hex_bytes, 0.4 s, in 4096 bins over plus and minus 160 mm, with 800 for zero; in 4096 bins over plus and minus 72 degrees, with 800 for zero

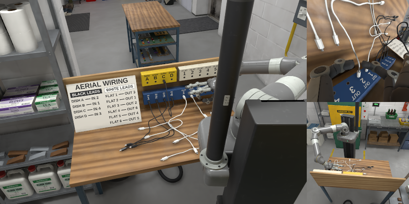R 256 841 1142, -66 75 -5, -73 -66 -17, 18, tips 0 -21 158, 30 124 157, 0 20 160, -30 124 157. Base. Camera 944, -3 59 80, 100 4 0

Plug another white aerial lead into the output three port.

A9E7317CAAB68A875BE26800800800800800800800800800800800800800800800
